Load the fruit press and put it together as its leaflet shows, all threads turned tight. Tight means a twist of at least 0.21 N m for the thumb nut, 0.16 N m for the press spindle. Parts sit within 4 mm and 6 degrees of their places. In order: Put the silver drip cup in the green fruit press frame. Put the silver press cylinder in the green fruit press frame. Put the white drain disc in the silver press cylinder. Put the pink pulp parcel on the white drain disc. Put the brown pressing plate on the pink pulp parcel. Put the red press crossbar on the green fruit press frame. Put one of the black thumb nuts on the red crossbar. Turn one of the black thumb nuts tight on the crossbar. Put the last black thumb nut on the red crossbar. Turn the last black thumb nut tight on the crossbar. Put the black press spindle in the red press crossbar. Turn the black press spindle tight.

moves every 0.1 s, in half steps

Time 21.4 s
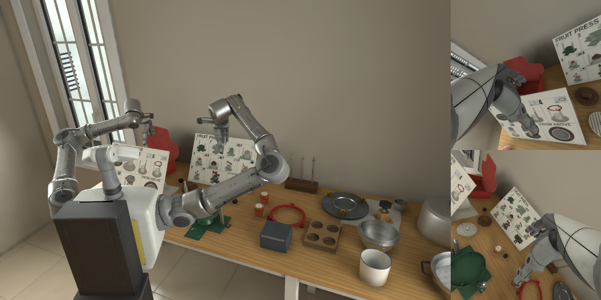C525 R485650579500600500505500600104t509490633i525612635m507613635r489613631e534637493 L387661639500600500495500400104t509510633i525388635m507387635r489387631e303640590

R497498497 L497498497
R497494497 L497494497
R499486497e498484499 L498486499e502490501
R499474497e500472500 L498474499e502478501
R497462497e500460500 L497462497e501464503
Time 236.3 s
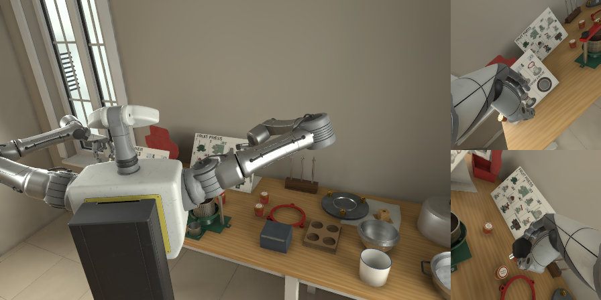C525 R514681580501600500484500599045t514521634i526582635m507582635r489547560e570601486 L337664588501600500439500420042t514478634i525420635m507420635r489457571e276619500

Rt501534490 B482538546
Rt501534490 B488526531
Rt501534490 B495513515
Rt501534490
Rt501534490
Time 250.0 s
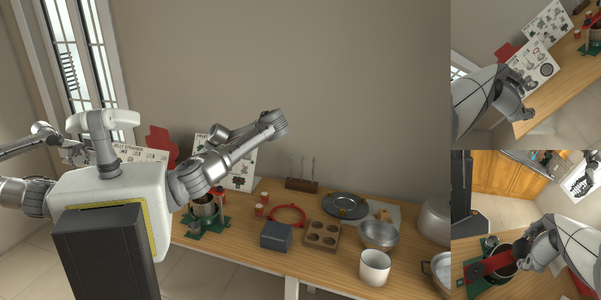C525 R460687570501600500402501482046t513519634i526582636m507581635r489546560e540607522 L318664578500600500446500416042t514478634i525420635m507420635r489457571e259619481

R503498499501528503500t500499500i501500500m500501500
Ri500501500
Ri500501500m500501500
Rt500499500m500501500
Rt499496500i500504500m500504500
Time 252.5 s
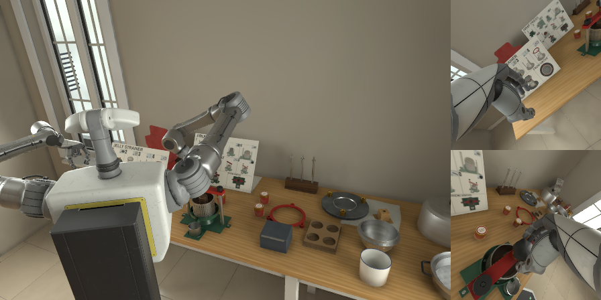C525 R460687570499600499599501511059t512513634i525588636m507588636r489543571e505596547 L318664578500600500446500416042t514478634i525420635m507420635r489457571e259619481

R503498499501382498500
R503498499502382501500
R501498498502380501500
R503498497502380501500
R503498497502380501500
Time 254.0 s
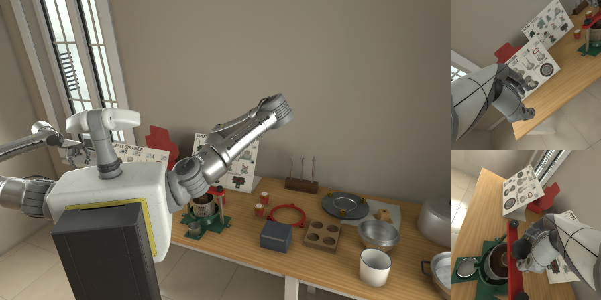C525 R460687570500600500443500582045t513519634i525581635m507580635r489544569e540591515 L318664578500600500446500416042t514478634i525420635m507420635r489457571e259619481

R499498497500508500500t503538488i498482496m499484494r500500497
R499498497500532500500t503537489i498481496m500483495r500500497
R499498497500560500500t503532491i499482496m500485496r500500497
R498498499500586500500t502527493i499485497m500487497r500500497e459498552
R498498499500602500500t501521495i499488498m500490497r500501497
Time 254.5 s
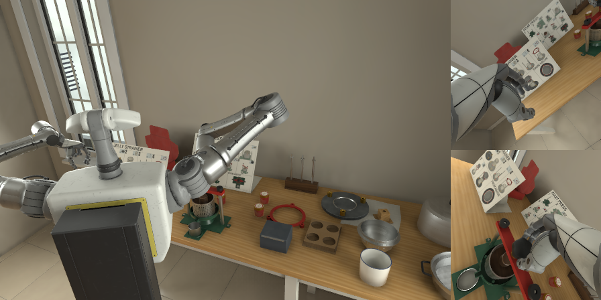C525 R460687570500600499477501597044t514520634i526581635m507580635r489544565e537592519 L318664578500600500446500416042t514478634i525420635m507420635r489457571e259620481

R496498500501612498500t500515498i499492499m500493499r500501497e415496591
R496498500501616498500t500512498i499494499m500496499r500501497
R496498500502618496500t500509499i499496500m500497500r500501497e394506592
R497500501501620498500t500509499i499497500m500498500
R497500501499620497500t500512499i500496500r500501499
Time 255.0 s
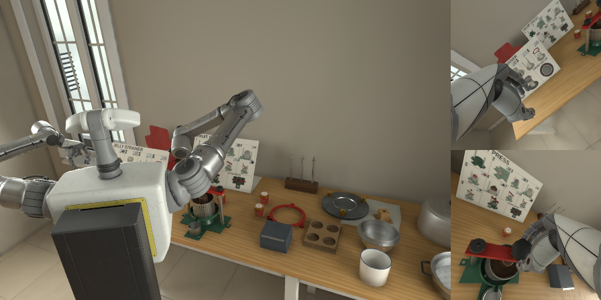C525 R460687570499600500577501563047t513517634i525580636m507579635r489545561e516593539 L318664578500600500446500416042t514478634i525420635m507420635r489457571e259619481

R497500501499620497500t501517497i500494499m500495499r500501500e428528553
R497500501499620497500t501518497i500493499
R498500504501620498500t500516497
R500500504501620498500t500515498i499493499
R500500504500618500500t500514498e496536514
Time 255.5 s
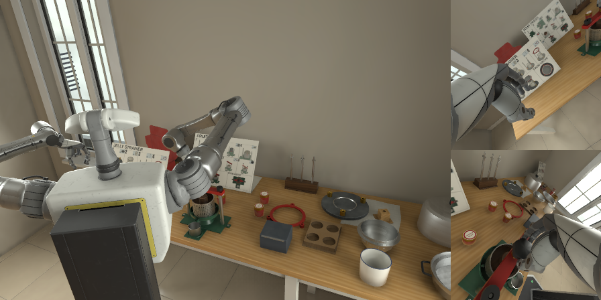C525 R460687569500600500597500474046t513519634i526581636m506580636r489546561e505601549 L318664578500600500446500416042t514478634i525420635m507420635r489457571e259620481

R502500505500618500500t500513498
R503500503500620500500t500512498
R505500502502620501500t499511498
R505500502502620501500t499512498m500492498e549526480
R505500502502620501500t499512498i499490498
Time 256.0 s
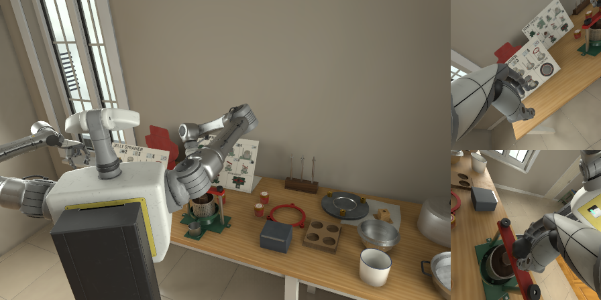C525 R459688570501600500516500401046t514520634i526582636m506581636r489546561e512609547 L318664578500600500446500416042t514478634i525420635m507420635r489457571e259619481

R505500502501620503500t499513498
R506500501501620503500t499513497e575508451
R506500501501620503500t499515497m500491497r500500499
R504500500502620501500t499516497i499489498
R505500498501620503500t500518497i499488498m500490497
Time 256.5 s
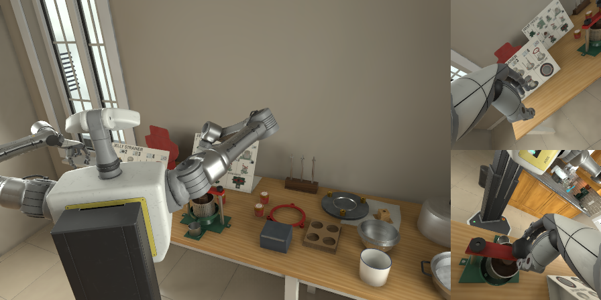C525 R459688570501600500422501437045t514520634i526582635m507580635r489546560e531610534 L318664578500600500446500416042t514478634i525420635m507420635r489457571e259619481

R505498498501620503500t500520496i499488498m500489497
R505498498501608503500t500513498i499492499m500493499
R503498497501568503500t500503500i500498500m500498500
R503498497501528503500t500499500i500501500m500501500
Re498494499
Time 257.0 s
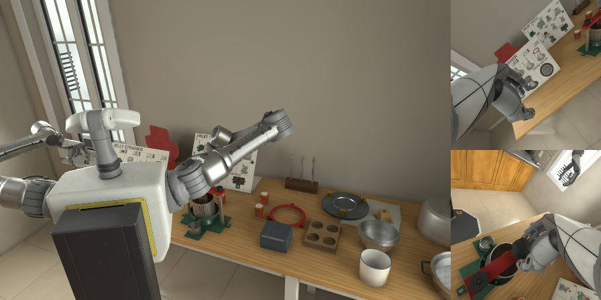C525 R460688570500600500400500494048t513518634i526583636m507582635r489546560e542607520 L318664578500600500446500416042t514478634i525420635m507420635r489457571e259619481

Rt500499500i500501500m500501500
Ri499501500
Rt499496500i499504500m500503500
Rt499496500i499506500m500506500r500498504
Ri500504500m500506500r500499506
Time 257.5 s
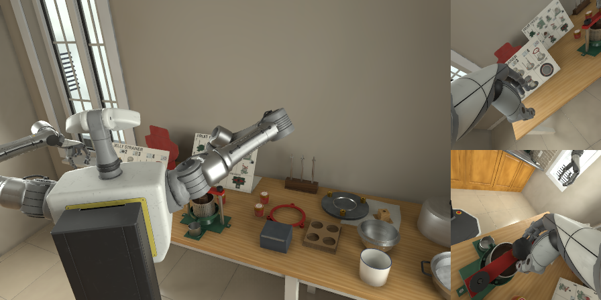C525 R460688570500600500400500494057t513515634i525588636m507587635r489545562e542606520 L318664578500600500446500416042t514478634i525420635m507420635r489457571e259619481

R499498497500498500500i500501500m500503500r500499506
R499498497500466500500r500499506
R499496497500422500500r500499505
R500496500500392500500r500499504
R497496501501382498500r500500503
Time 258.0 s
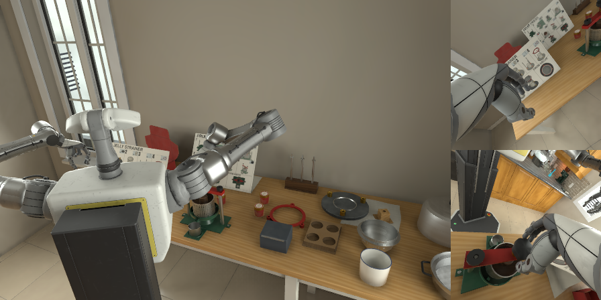C525 R460688570499600501418500442059t512514634i525588636m507589636r489544570e536609528 L318664578500600500446500416042t514478634i525420635m507420635r489457571e259619481

R498498499499380497500e417510581
R499496497499380497500r500500501
R500496496499380497500
R499496497499380497500e415490556
R499496497499382497500
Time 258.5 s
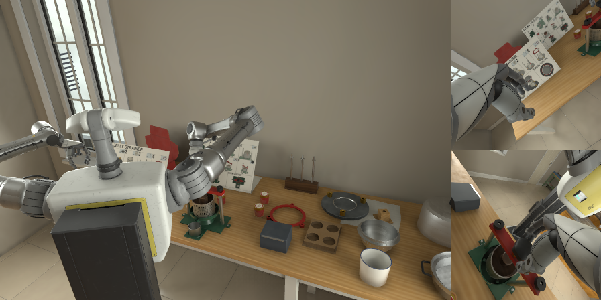C525 R460687570498600500510500401059t512514634i525588636m507589636r489544572e517610544 L318664578500600500446500416042t514478634i525420635m507420635r489457571e259619481

R499498497502382496500
R499498497502380496500
R501496498502380496500e453470516
R501496498501380498500
R501496498501382498500
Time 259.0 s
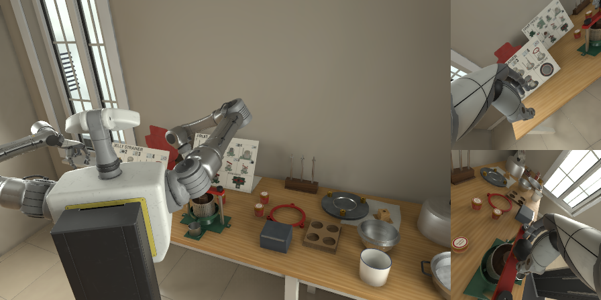C525 R460687570499600500586501450059t512514634i525588636m507589635r489544572e506604549 L318664578500600500446500416042t514478634i525420635m507420635r489457571e259619481

R501498498501382498500
R503498497501380498500e507462484
R503498497501380498500
R502496496503380499500
R502496496502382501500
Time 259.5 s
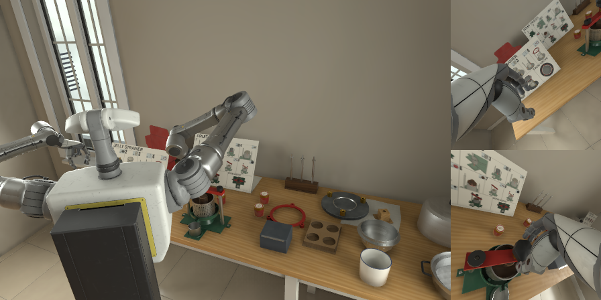C525 R460687570500600500581500559059t512514634i525588636m507589635r489544572e511595544 L318664578500600500446500416042t514478634i525420635m507420635r489457571e259619481

R503496499502382501500e578480441
R503498497502382501500
R503500497502380501500e593492417
R503500497502384501500
R502498496501388503500t500501500m500499500
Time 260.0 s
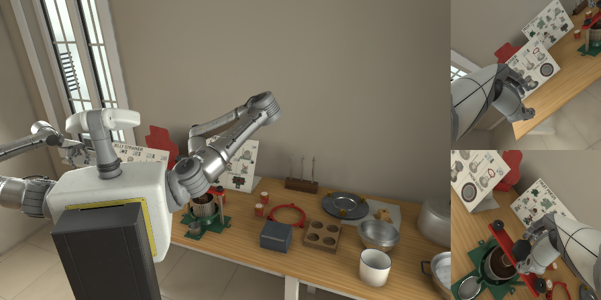C525 R460688570501600499491501600059t512514634i525588636m507589636r489544572e532592526 L318664578500600500446500416042t514478634i525420635m507420635r489457571e259619481

R502500496499400502500t501504500i500496500m500496500
R503500499500416504500t501505500i500495500m500495500e533498456
R502498501502446505500i500495500m500495500
R501496503502476505500t501504500i500495500m500495500
Rt500506499i500497499m500497499r500500499
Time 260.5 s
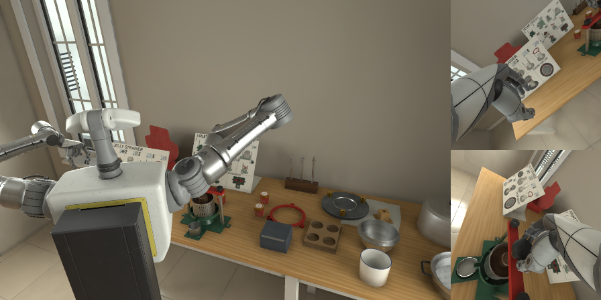C525 R460688570501600500443500582049t513517634i525583636m507582636r489544572e540592515 L318664578500600500446500416042t514478634i525420635m507420635r489457571e259619481

Rt501521496i499491498m500492497r500500497
Rt503537490i498484497m499485495
R499498497500520500500t504540487i498482496m499483494r500500497
R499498497500548500500t504539488i498480496m499483495r500500497
R498498499500576500500t503536490i499481496r500500497
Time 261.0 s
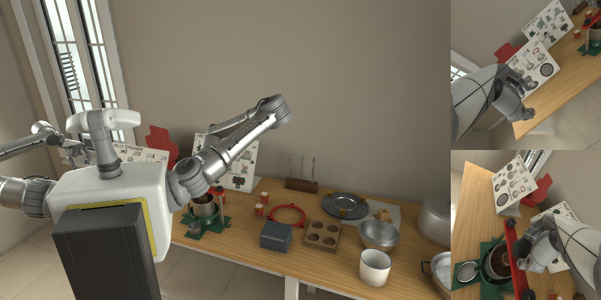C525 R460688570499600499462501592044t514520634i525581635m506580634r489544567e539592516 L318664578500600500446500416042t514478634i525420635m507420635r489457571e259619481

R498498499501594498500t502531492i499484497m500486497r500500497e449500563
R497498501501606498500t501525494i499487498m500489498r500501497
R497498501501614498500t501519497i499491499m500493499r500501497e407500594
R497498501501620498500t500514498i499494499m500496499r500501497
R497498501502620496500t500511498i499496499m500498499r500501497
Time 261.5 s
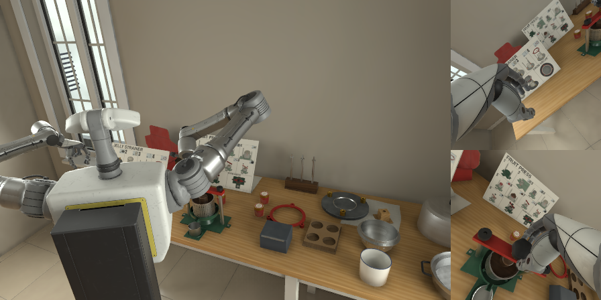C525 R460688570499600499555501584046t513517634i526580635m506579635r489545562e523593534 L318664578500600500446500416042t514478634i525420635m507420635r489457571e259619481

R497500501502620496500t500509499i499498500m501500500e410522573
R497498501501618498500t500509499
R497498501499620497500t500514498i500496500m500497500r500501501
R499500502498620499500t501521496i500492498m500493498e453534536
R501500503500620500500t501521496i500491498m500492497r500501500
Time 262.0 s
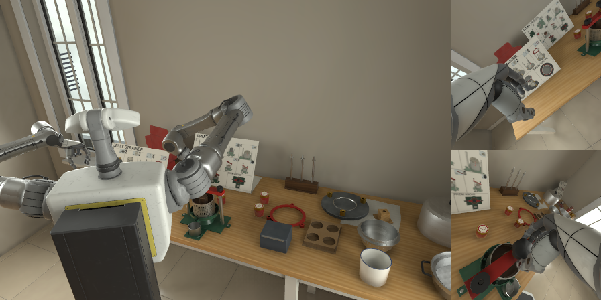C525 R460688569499600499600501505046t513519634i525581636m507581635r489546562e506600548 L318664578500600500446500416042t514478634i525420635m507420635r489457571e259619481

R501500503501620498500t501520496i499490498m500491497
R501498503501618498500t501520496i499489498m500490497
R503498503500618500500t501521496r500500499
R504500502500620500500t501521496i499488498m500489497e530530492
R504498502500620500500t501521496
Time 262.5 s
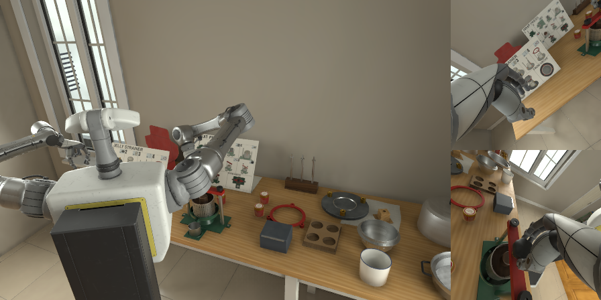C525 R459689570501600500545500411045t514520634i526582635m507581635r489547560e509609549 L318664578500600500446500416042t514478634i525420635m507420635r489457571e259619481

R504498502502620501500t501521496
R504500502501620503500t500520496
R504498500501620503500t500519496e571510455
R504498500499618502500t500518496
R504500500500620500500t500518496
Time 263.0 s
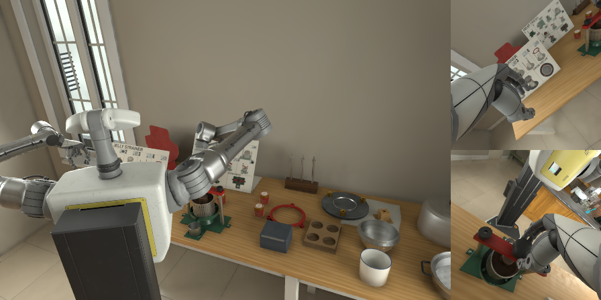C525 R459689570501600500446500416045t514520634i526582635m507581635r489547560e525612539 L318664578500600500446500416042t514478634i525420635m507420635r489457571e259619481

R504498500502620501500t500518497m499490498
R504498500501620503500t500519497m499489498
R503498499501618503500t500517497i499489498m499490498e563478423
R503498499501588503500t500508499i499495500m500496499
R503498499501546503500t500500499i500501500m501500500
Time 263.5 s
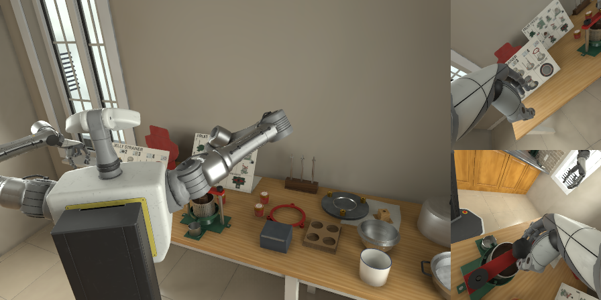C525 R460689570500600500400500491046t513519634i526582636m507581635r489547560e541608522 L318664578500600500446500416042t514478634i525420635m507420635r489457571e259619481

Rm501501500
Rt500499500i500501500
Ri500501500m500501500
Rt500498501i500502500m500502500
Rt499495500i500505500m499506500r500499502
